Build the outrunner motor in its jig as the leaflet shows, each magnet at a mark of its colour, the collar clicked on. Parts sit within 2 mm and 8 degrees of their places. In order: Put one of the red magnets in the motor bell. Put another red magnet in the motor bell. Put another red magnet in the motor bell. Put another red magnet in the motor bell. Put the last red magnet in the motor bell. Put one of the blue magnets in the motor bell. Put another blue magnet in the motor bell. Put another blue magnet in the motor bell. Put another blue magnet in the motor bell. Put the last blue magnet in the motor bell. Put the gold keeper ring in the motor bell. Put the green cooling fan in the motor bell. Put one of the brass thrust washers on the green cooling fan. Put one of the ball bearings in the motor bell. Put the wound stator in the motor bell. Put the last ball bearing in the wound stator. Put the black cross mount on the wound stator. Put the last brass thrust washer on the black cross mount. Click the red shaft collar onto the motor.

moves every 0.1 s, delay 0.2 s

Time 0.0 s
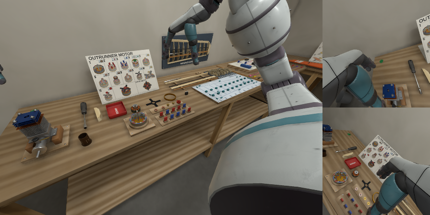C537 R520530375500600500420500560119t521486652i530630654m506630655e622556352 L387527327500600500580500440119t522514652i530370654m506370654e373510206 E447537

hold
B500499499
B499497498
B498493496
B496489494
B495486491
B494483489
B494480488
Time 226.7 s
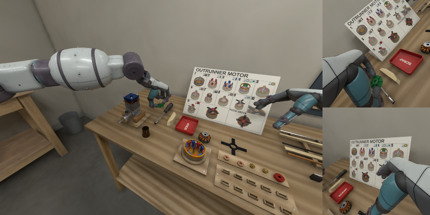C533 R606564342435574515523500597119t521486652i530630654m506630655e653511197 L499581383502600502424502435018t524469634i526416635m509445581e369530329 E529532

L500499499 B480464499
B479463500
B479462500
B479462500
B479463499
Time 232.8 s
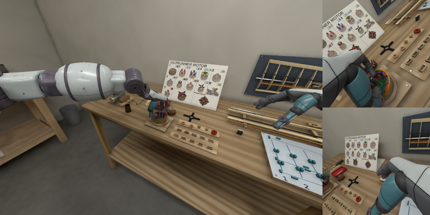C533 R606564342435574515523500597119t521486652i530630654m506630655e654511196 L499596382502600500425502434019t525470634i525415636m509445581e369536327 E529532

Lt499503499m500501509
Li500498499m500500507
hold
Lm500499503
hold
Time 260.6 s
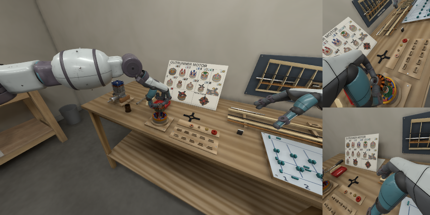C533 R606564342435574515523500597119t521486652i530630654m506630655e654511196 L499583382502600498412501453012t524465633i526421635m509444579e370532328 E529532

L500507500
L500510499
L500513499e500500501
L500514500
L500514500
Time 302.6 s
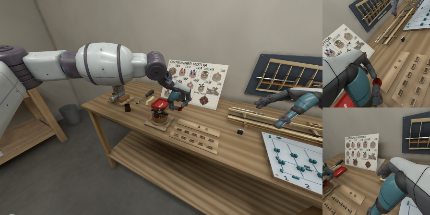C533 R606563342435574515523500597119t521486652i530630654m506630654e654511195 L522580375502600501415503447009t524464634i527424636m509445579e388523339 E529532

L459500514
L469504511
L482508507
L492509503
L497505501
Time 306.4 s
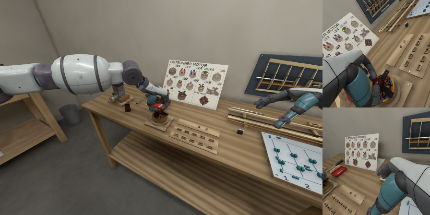C533 R606563342435574515523500597119t521486652i530630654m506630655e654511195 L499588383503600502415503447009t524464634i528425636m509445579e369531327 E529532

L500499500500500500500
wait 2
Lt501487495i501512494
Lt499500500i500501500
Lt500501500i500499500
hold
Lt500502500i500498500
Lt500503500i499495500m500501504
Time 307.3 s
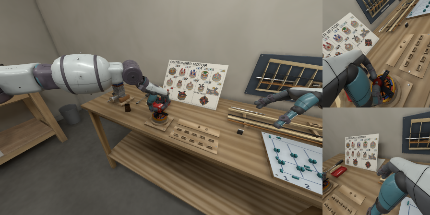C533 R606563342435574515523500597119t521486652i530630654m506630655e654511195 L499588383503600502415503447009t523464635i527425637m509445579e369531327 E529532

L500500500t501505499i499492499m500502508
Li498493499m500502509
Lt501502499m500500508
Lt500499500m500499506
Lm500499505
hold
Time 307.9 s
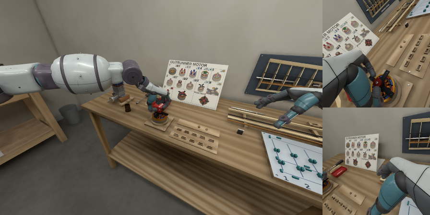C533 R606563342435574515523500597119t521486652i530630654m506630654e654511195 L499588383503600502415503447017t524469633i526416636m509447588e369531327 E529532

hold
L500490500t500503500i500497500
L499478500t500507500i499493499
L498465501t500508500i499492499
L495458503
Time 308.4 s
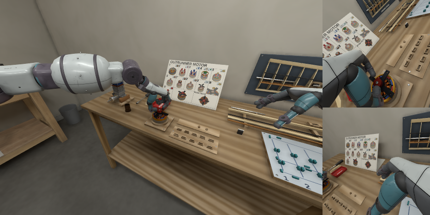C533 R606563342435574515523500597119t521486652i530630654m506630654e654511195 L499586383503600502415503447017t524468634i525415636m509446593e369531327 E529532

L487456508e496490495
L478460512e491491491
L473466514
L473472514
L479480512
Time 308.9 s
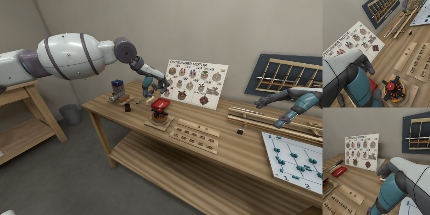C533 R606563342435574515523500597119t521486652i530630654m506630654e654511195 L493565386503600502415503447029t524476634i524407635m509446593e366526324 E529532

L486487508
L493493504
hold
hold
hold
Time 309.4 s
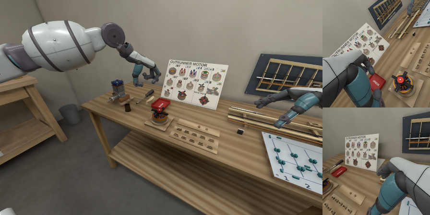C533 R606563342435574515523500597119t521486652i530630654m506630654e654511195 L483555391503600501415503447029t524476634i524407635m509446593e363526321 E529532

hold
hold
hold
hold
hold
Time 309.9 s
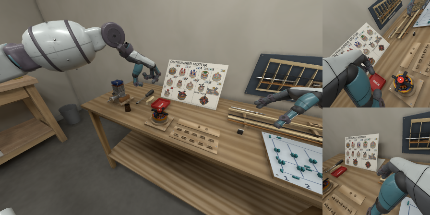C533 R606563342435574515523500597119t521486652i530630654m506630655e654511195 L483555391503600502415503447029t524476634i524407635m509446593e363526321 E529532

hold
hold
hold
hold
hold
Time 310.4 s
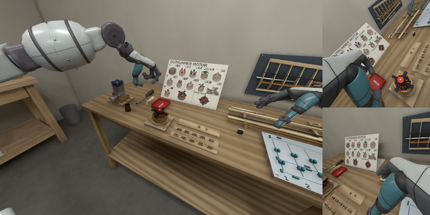C533 R606563342435574515523500597119t521486652i530630654m506630654e654511195 L483555391503600502415503447029t524476634i524407635m509446593e363526321 E529532

done
